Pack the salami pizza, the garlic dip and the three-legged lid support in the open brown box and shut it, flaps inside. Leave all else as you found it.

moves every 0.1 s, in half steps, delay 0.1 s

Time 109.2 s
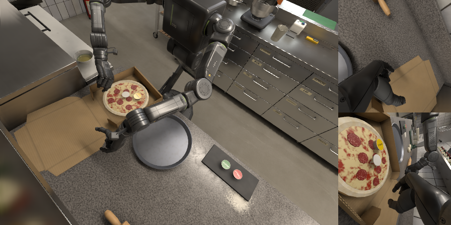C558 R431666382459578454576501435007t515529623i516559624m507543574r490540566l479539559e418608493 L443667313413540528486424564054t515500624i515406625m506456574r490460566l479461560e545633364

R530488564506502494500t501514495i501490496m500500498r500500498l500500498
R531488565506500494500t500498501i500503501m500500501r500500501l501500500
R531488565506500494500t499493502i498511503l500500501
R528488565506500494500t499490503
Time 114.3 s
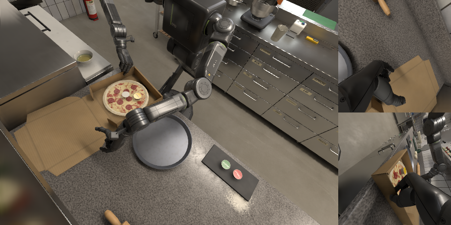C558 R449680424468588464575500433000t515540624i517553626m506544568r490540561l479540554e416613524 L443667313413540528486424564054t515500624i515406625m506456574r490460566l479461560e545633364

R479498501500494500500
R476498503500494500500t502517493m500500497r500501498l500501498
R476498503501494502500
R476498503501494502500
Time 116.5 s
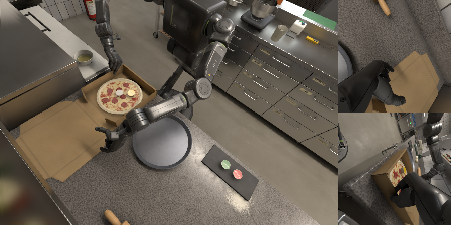C558 R434680424474588460583499444000t515539624i516554626m506545562r490542556l478542551e416609527 L443667313413540528486424564054t515500624i515406625m506456574r490460566l479461560e545633364

Rt500491500i499511499m500499504r500498502l501498502
Rt500486500i498521498m500499506r500498506l500499503
Rt500487500i499517498l501498505
Ri500509499m500498505l500499503
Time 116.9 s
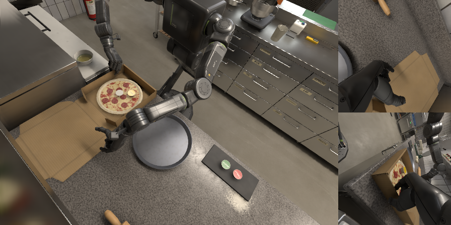C558 R434680424474588460583500444013t515528624i515568625m506544567r490540560l478541553e416609527 L443667313413540528486424564054t515500624i515406625m506456574r490460566l479461560e545633364

Rm500498504r500500502l501498503
Ri500498500m500500505r500500502l501499503
hold
Rr500500502
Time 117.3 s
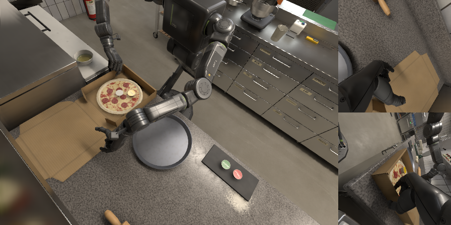C558 R434680424474588460583500444020t515523624i515572625m506542572r490540564l479539557e416609527 L443667313413540528486424564054t515500624i515406625m506456574r490460566l479461560e545633364

R503484501m500501501r500500502l500500501
R503462501l500500501
R503440498
R504430495500502500500m500500501e500466504
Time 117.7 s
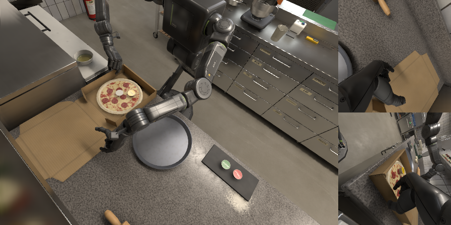C558 R434674424474588460583499444020t515522624i515572625m506543574r490540566l479539559e416607528 L443667313413540528486424564054t515500624i515406625m506456574r490460566l479461560e545633364

R515436474500506500500
R530454446500514500500
R544476419501522502500 L504498500
R552486402501528502500 L510498496
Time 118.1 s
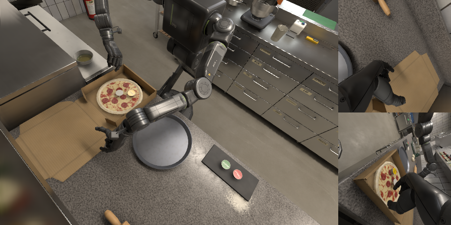C558 R439665415470588463578500437020t515522624i515572625m506543574r490540566l479539559e416600519 L443667313413540528486424564054t515500624i515406625m506456574r490460566l479461560e545633364

R558492396500530500500 L520498495500498500500
R561492394497530499500 L531498493500496500500
R560494395497530499500 L529498494
R559494393498532501500
